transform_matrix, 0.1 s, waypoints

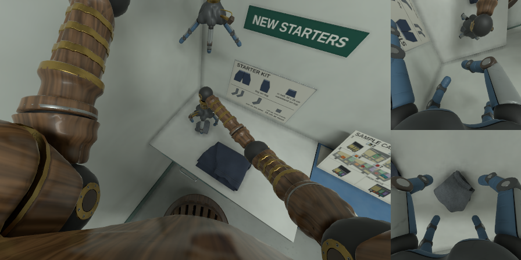R 704 58 873, 0 0 -100, 100 -2 0, 146, tips 0 -83 179, 82 0 179, 0 82 179, -81 0 179. L 859 72 1339, 0 0 -100, -100 -7 0, 46, tips 0 32 179, 146 0 157, 0 -33 179, -146 0 158. Base. Head 10 58. Camera 108 13 1735, 52 9 -85, 18 -98 0
right matrix: 0.021 1.000 -0.004 0.704 1.000 -0.021 -0.004 0.058 -0.004 -0.004 -1.000 0.873; gripper: 0.146; thumb: 0.000 -0.083 0.179; index: 0.082 0.000 0.179; middle: 0.000 0.082 0.179; ring: -0.081 0.000 0.179
left matrix: 0.068 -0.998 -0.002 0.859 -0.998 -0.068 -0.001 0.072 0.001 0.002 -1.000 1.339; gripper: 0.046; thumb: 0.000 0.032 0.179; index: 0.146 0.000 0.157; middle: 0.000 -0.033 0.179; ring: -0.146 0.000 0.158
base: 0.000 0.000 0.000
head: 0.176 1.014

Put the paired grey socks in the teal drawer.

right matrix: 0.023 1.000 -0.003 0.702 1.000 -0.023 -0.004 0.058 -0.004 -0.003 -1.000 0.865; gripper: 0.141; thumb: 0.000 -0.084 0.179; index: 0.081 0.000 0.179; middle: 0.000 0.081 0.179
left matrix: 0.068 -0.998 -0.002 0.859 -0.998 -0.068 -0.002 0.073 0.002 0.002 -1.000 1.339; index: 0.146 0.000 0.158; ring: -0.146 0.000 0.157
head: 0.173 1.014
